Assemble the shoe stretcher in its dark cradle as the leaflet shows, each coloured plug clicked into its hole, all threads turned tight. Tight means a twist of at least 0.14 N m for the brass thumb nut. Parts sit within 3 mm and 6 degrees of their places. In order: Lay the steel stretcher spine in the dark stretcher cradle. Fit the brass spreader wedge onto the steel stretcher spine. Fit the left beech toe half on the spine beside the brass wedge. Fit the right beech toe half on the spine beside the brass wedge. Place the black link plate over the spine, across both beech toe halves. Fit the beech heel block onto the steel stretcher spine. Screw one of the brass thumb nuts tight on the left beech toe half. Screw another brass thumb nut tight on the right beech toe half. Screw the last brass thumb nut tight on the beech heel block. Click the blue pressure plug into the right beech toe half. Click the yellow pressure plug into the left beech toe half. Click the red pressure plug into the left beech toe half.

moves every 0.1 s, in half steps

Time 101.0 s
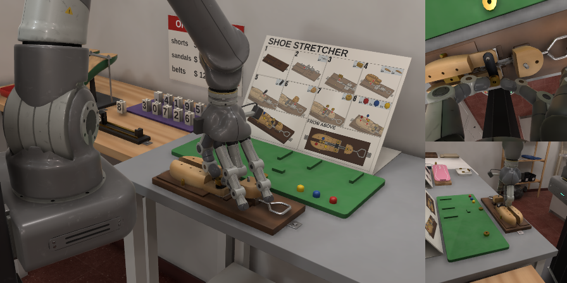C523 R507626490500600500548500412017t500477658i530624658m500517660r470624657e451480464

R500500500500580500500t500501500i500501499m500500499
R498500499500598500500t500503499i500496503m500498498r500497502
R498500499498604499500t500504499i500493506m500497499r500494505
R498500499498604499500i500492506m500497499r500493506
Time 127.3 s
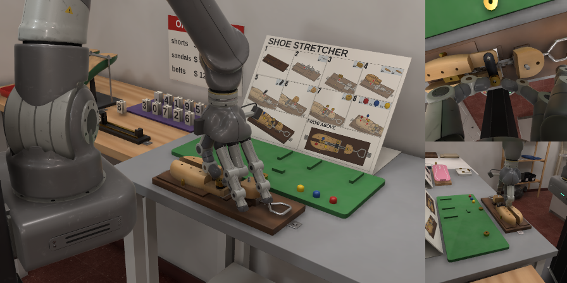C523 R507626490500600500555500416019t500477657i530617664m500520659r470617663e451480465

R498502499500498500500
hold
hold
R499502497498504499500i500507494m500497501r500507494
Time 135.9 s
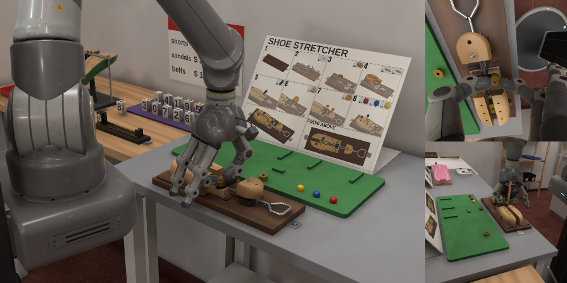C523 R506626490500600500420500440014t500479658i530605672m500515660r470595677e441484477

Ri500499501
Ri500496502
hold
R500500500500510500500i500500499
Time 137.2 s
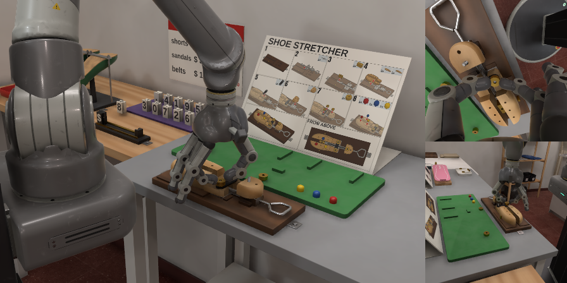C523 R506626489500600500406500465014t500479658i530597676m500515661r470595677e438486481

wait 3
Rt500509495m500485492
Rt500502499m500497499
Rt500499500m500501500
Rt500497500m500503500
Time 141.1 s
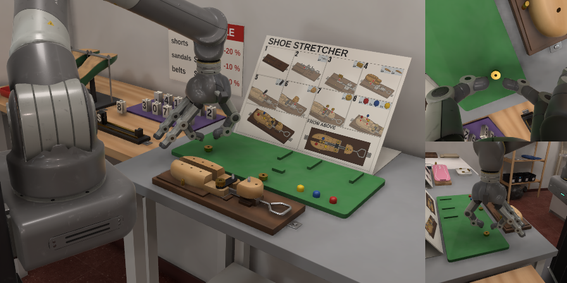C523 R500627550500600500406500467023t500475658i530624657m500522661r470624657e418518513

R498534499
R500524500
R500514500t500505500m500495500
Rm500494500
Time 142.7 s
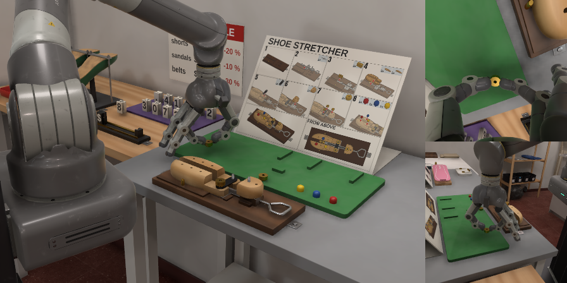C523 R500627550500600500407500463014t500479658i530609668m500516660r470609669e418517512

R506440475500446500500t500505498i500493504r500494504
R509464466499422502500i500492505m500492496r500492504
R512482462499412502500i500492504r500493504
R511488464500408500500i500493504r500494503
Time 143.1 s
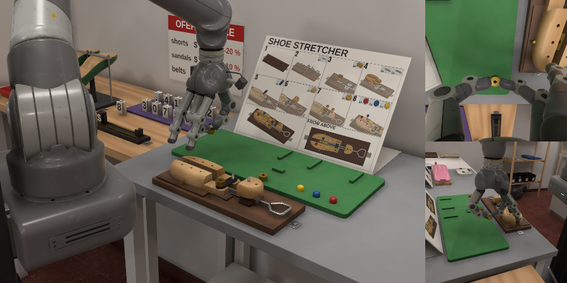C523 R502618543500600500439500421014t500479658i530601673m500516660r470602673e424503502

R510492461498408499500i500495502r500494503
R510496461498408499500
R509498463500410500500i500498501r500496502
R509498463500410500500
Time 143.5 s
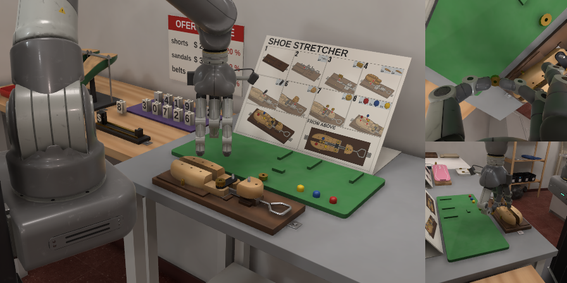C523 R504617535500600500505500400014t500479658i530596676m500516660r470596676e433493492

R510498461500410500500
R510500461499410502500
R509500463499410502500
R509500463500408500500
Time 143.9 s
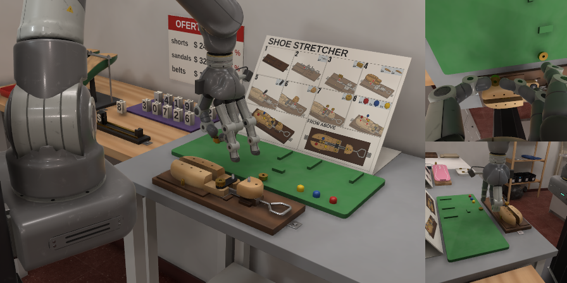C523 R506617526500600500568500427014t500479658i530595676m500516660r470595676e442487482

R510498461500408500500
R510498461500410500500
R510500461500410500500
R510500461498410499500
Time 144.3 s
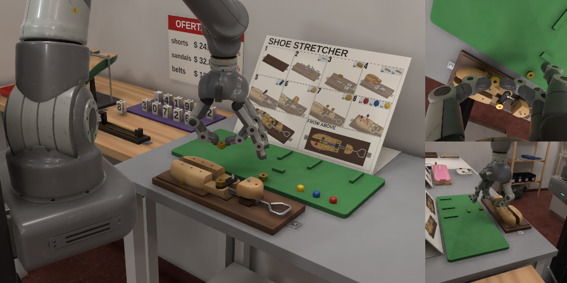C523 R509617518500600500599500489014t500479658i530595676m500516660r470595676e449483473

R510500461497410501500
R509502463499410502500
R511504464499408502500
R510504461500408500500
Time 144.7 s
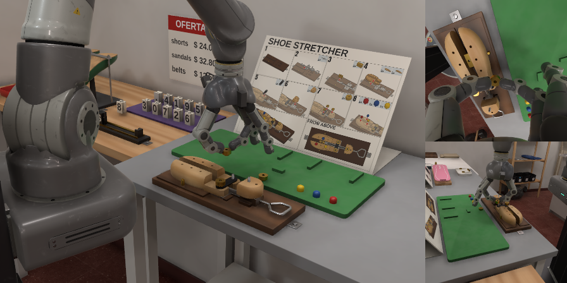C523 R511617510500600500583500556014t500479658i530595676m500516660r470595676e453481466

R510506461500410500500
R510510461500412500500e511496486
R509518466500418500500e511500493
R506522471500428500500
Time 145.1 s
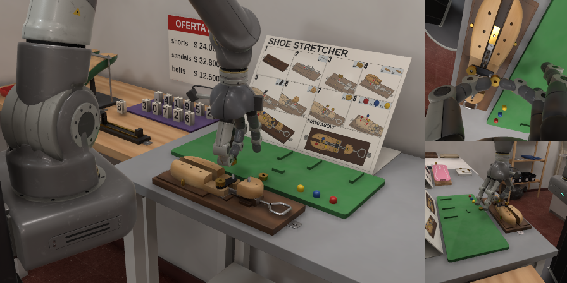C523 R513620502500600500530500595014t500479658i530595676m500516660r470595676e456480462

R505518480497448501500
R505510489498468499500
R501506494500486500500
R499502497500496500500
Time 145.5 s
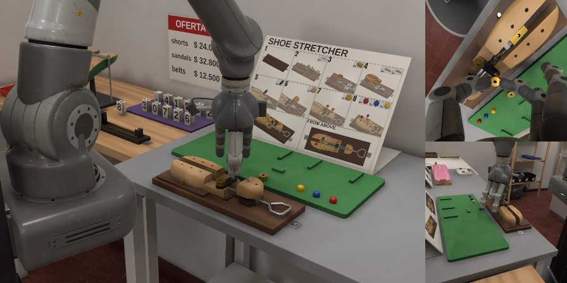C523 R514623499500600500503500600014t500479658i530595676m500516660r470595676e459480462

hold
hold
R498500499500500500500
R497500501500498500500
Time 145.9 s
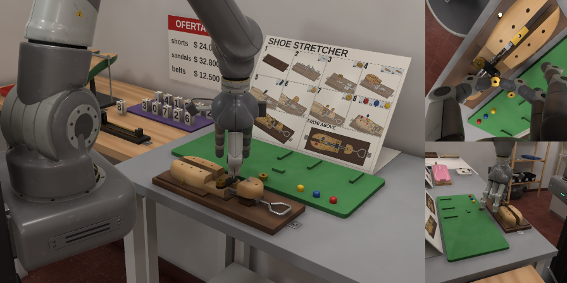C523 R514623499500600500502500600014t500479658i530595676m500516660r470595676e459480462

R496504502
R499506502500498500500
R500508500
R500508500
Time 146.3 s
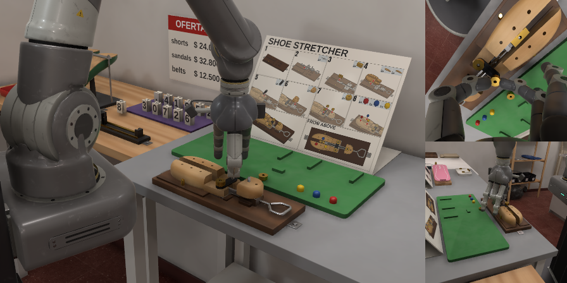C523 R513624499500600500501500600014t500479658i530595676m500516660r470595676e459480463

R500510500t500506497i500499500m500492497
R500510500
hold
R500500500
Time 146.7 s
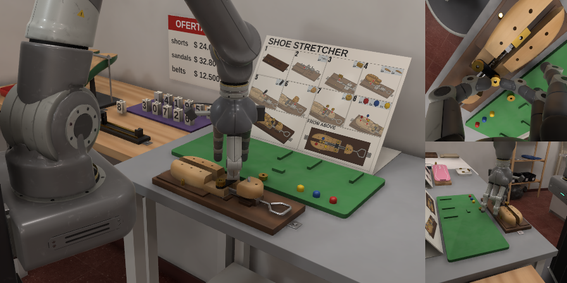C523 R513625499500600500501500600014t500479658i530594676m500516660r470595676e460481464

hold
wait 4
R501502498500502500500
R501504498502510501500
R503504499502546501500
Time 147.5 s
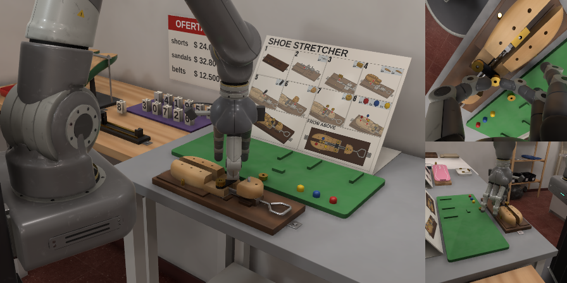C523 R513625499500600500504500600014t500479658i530594676m500516661r470595676e460481464

R503504499500582500500
R503504499498598499500
R502504497500604500500
R502504497500606500500
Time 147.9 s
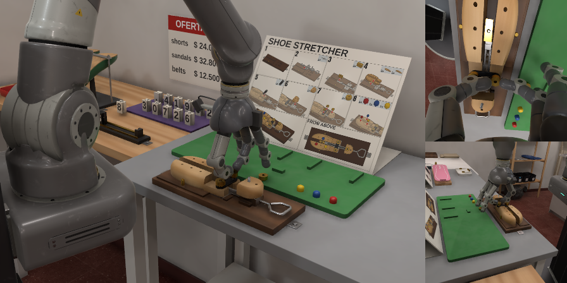C523 R514625499500600500566500575014t500479658i530594676m500516661r470595676e458481466

R502504497500606500500e484506525
R500504496500604500500
R500504496500604500500
R499504494499604502500
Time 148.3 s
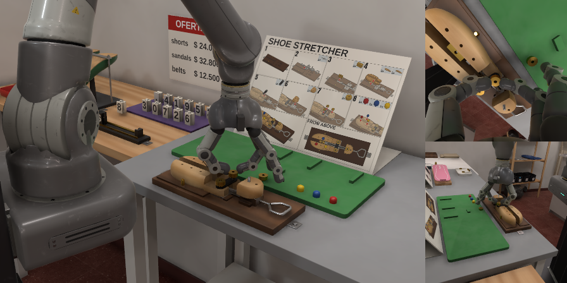C523 R514625499500600500600500505014t500479658i530594676m500516661r470595676e454482471

R499504494499598502500t500504498m500494497
R499504494500560500500t500501499m500498499
R498504496500510500500t500499500m500501500
R498504496500458500500t500498500m500502500
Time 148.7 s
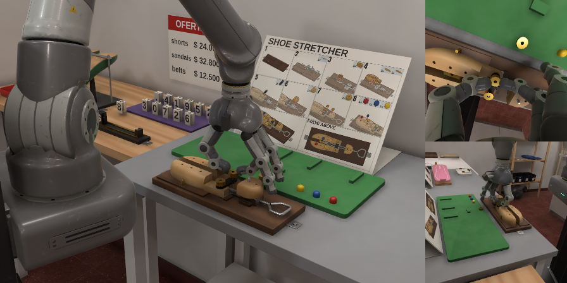C523 R514625499500600500593500462014t500479658i530594676m500516660r470595676e452483474

R498504499500418500500t500496500m500504500e512496484
R500502500500400500500
R499500502500398500500
R499498502500398500500t500501500
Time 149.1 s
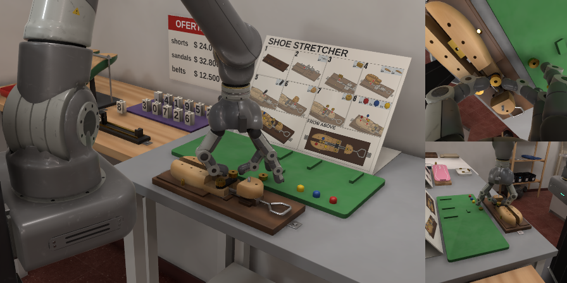C523 R514626498500600500595500530021t500476658i530594676m500520660r470595676e455482470

R499500502500396500500t500501500i500511494m500501500r500511494
R499500502500396500500i500520489r500517491
R500500500500398500500r500523486
R500500500500398500500i500515491
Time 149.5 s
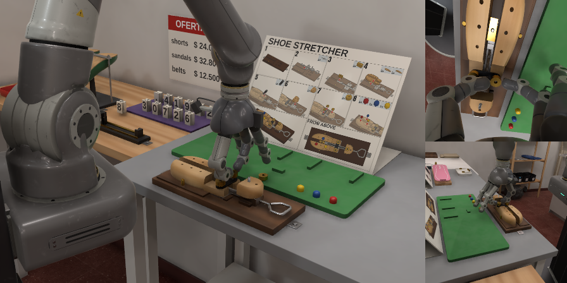C523 R514626499500600500545500589021t500477658i530611668m500521660r470611668e459481465

R500500500500406500500t500504500i500514489m500495500r500514489
R500500500500444500500t500505500
R500500500500490500500m500495500
R500500500500542500500t500500499i500503498m500499499e492502514
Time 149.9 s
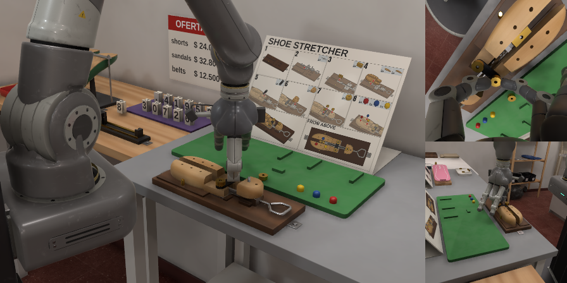C523 R514626499500600500503500600016t500479658i530624658m500518661r470624658e461481463

R500500500500582500500t500501498i500498502m500496497r500499501
R500500500500600500500i500494505m500495497r500496504
R501500498500604500500t500502499i500493506m500495498r500494505
R501502498500604500500i500492506r500494505
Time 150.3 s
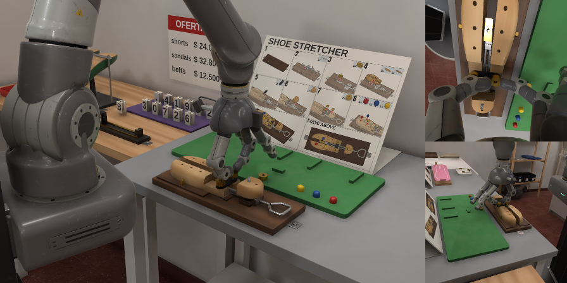C523 R514625499500600500567500574015t500479657i530620661m500517659r470621660e458481467

R501502498500604500500i500492506r500495504
R500502496500602500500t500503499i500492506m500495498r500493505
R500502496500602500500t500504499i500492505m500494498r500493505e481508526
R500502496500604500500i500492505m500493497r500492506
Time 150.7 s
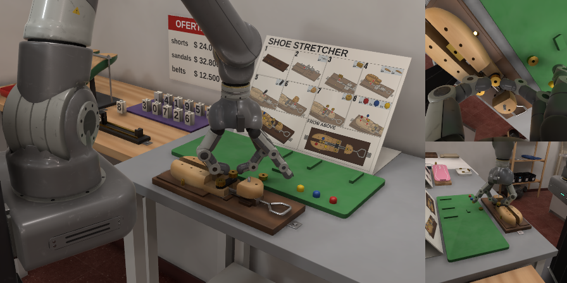C523 R514625499500600500600500504014t500479657i530611668m500517659r470613666e454483471

R499502497500596500500t500503499i500495503m500495498r500495503
R499502497500556500500t500501499i500502499m500498499r500501499
R499502497500508500500t500499500i500505497m500501500r500505497
R499502497500458500500t500498500i500505497m500502500
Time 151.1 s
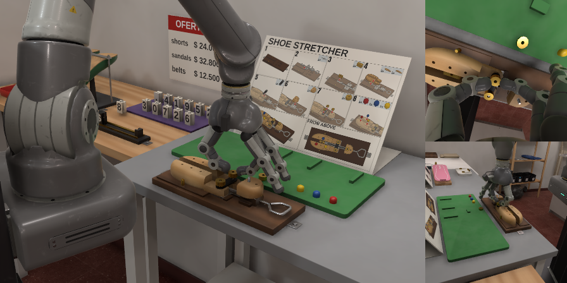C523 R514625498500600500592500462014t500479657i530609669m500517659r470611667e452483474

R498502499500418500500t500498500
R500500500500400500500m500502500
R501500503500396500500
R501500503500396500500
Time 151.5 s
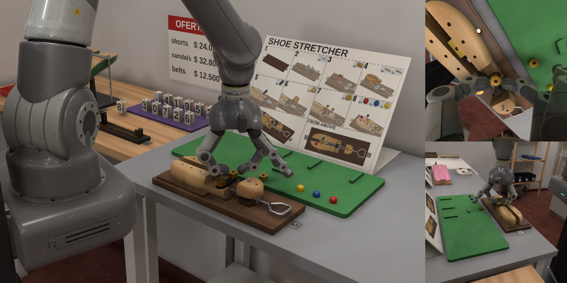C523 R514626498500600500595500531019t500477657i530612667m500519660r470615665e456482469

R499500502500398500500e511496486
R497498501500398500500i500506495m500501500r500505496
R497500501500398500500i500510493r500507494
R500500500500398500500i500509493r500507494
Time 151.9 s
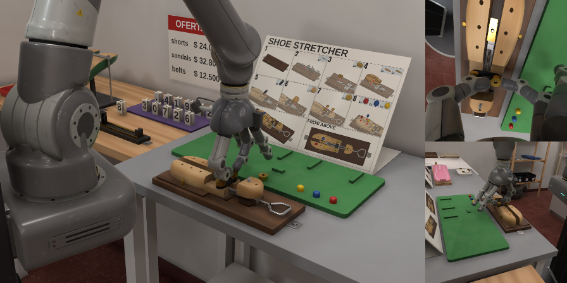C523 R513626499500600500545500589019t500477657i530616664m500520660r470618663e459481465

R500500500500404500500t500504501i500509493m500496501r500507494
R500500500500442500500t500505501
R500500500500492500500
R502500501500544500500t500500499m500499499
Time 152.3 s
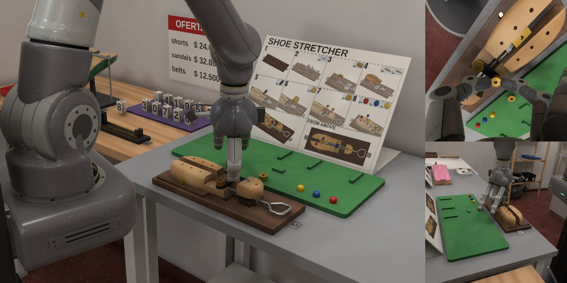C523 R513626499500600500503500600015t500480658i530625657m500518661r470625657e460481463

R502500501500582500500t500501498i500498502m500496497r500498502
R500502500500600500500t500502498i500495505m500495497r500495505
R501502498500604500500t500503499i500493506r500493506e484504523
R501502498500604500500i500493505r500493505
